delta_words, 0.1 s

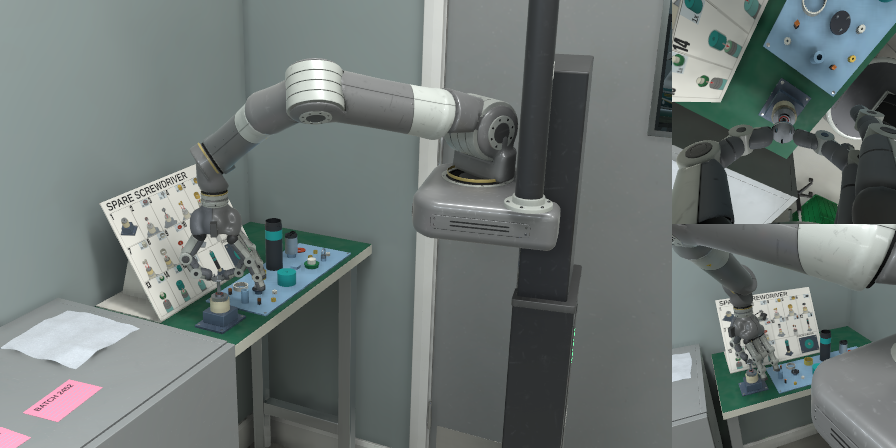R -262 792 1853, 0 100 0, 100 0 5, 23, tips 0 -25 158, 30 95 176, 0 21 160, -30 95 177. Base. Camera 899, 0 34 94, 100 0 0

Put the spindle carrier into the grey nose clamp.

R right 1 down 1 tipaway 1 ccw 2 tipleft 1 close 15t500505498i500501500m500494497r500500500 B500500500
